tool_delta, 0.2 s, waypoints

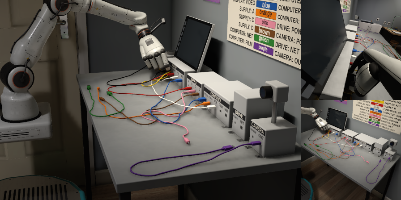R 79 490 1943, 42 91 4, 12 -1 -99, 0, tips 22 54 154, 26 79 156, 9 63 96, -14 58 87, -30 56 78. Base. Camera 1327, 0 31 95, 100 1 0

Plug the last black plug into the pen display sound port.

R501500500500500500507t503492501i498507500m499499505r500500502l500500503 B500500500
